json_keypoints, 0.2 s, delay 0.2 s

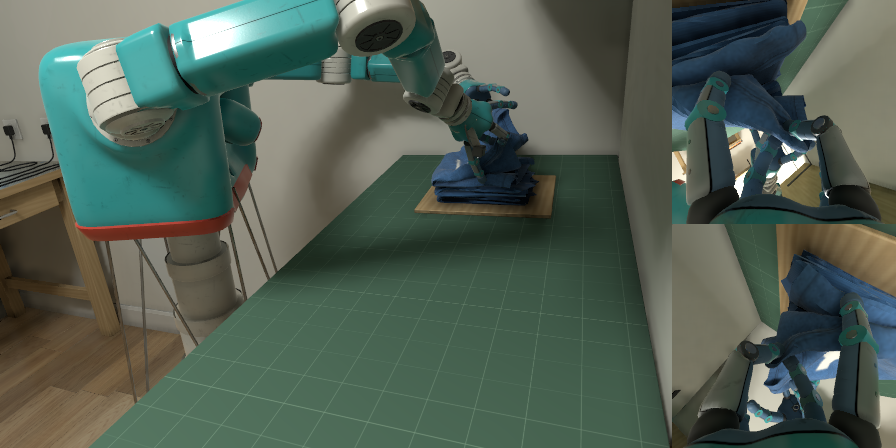R 611 38 132, 67 41 -61, -55 83 -4, 0, tips 0 -8 121, 78 0 121, 0 6 121, -78 0 121. L 632 147 145, 22 -86 -46, 94 31 -12, 0, tips 0 8 119, 75 0 122, 0 -6 119, -75 0 122. Base. Camera 305 -949 393, -2 93 -37, 99 -2 -11
{"right": {"points": [529.9, -12.2, 205.0, 616.3, 29.0, 132.0, 605.1, 46.0, 131.1], "thumb": [0.0, -8.2, 121.2], "index": [77.9, 0.0, 121.3], "middle": [0.0, 5.5, 121.1], "ring": [-77.9, 0.0, 121.3]}, "left": {"points": [605.1, 250.1, 200.9, 641.4, 150.4, 144.0, 622.1, 144.0, 146.5], "thumb": [0.0, 7.8, 119.3], "index": [74.8, 0.0, 121.8], "middle": [0.0, -6.1, 118.9], "ring": [-75.0, 0.0, 121.8]}, "base": [0.0, 0.0, 0.000]}

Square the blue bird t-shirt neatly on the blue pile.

{"right": {"points": [539.5, -17.5, 200.3, 617.9, 26.0, 120.0, 606.6, 42.6, 120.4], "thumb": [0.0, 19.0, 97.6], "index": [78.2, 0.0, 121.1], "middle": [0.0, -30.8, 81.2], "ring": [-78.4, 0.0, 121.0]}, "left": {"points": [605.4, 248.6, 200.0, 641.4, 149.1, 142.5, 622.5, 143.0, 144.6], "thumb": [0.0, -15.8, 99.5], "index": [74.3, 0.0, 122.0], "middle": [0.0, 26.0, 86.0], "ring": [-75.8, 0.0, 121.7]}, "base": [0.0, 0.0, -0.001]}
